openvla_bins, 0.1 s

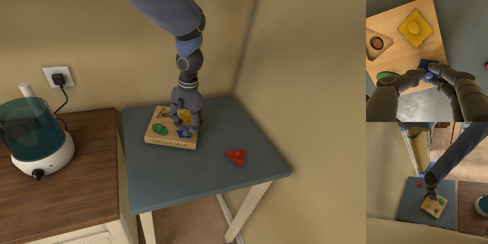R 5 21 712, -5 74 67, 88 35 -32, 4, tips 0 -14 175, 15 12 177, -15 13 177. Base. Camera 551, 5 -74 -67

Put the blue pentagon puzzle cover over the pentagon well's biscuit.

128 128 128 128 128 128 31 128 120 130 128 134 129 128 135 129 128 128 128
